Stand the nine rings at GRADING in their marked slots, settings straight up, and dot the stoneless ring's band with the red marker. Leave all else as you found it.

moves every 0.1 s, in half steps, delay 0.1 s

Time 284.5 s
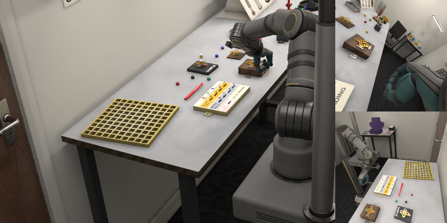C530 R560729697503600503581496558000t515531591i516544591m506537554e574655614

hold
hold
hold
hold
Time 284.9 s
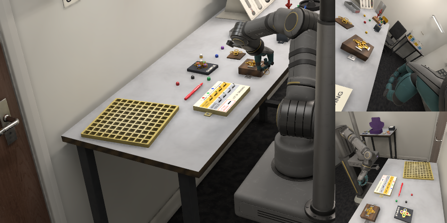C530 R560729698503600503581496558000t515531591i516544591m506537554e575655615

Rt500504498
hold
hold
R479500491497500506500
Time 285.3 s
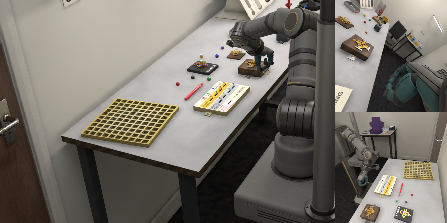C530 R560729698503600503581496558000t515531591i516544591m506537554e575655615

R457502481494498513500
R423504467489498522500
R398506454484498530500
R379506446480498535500
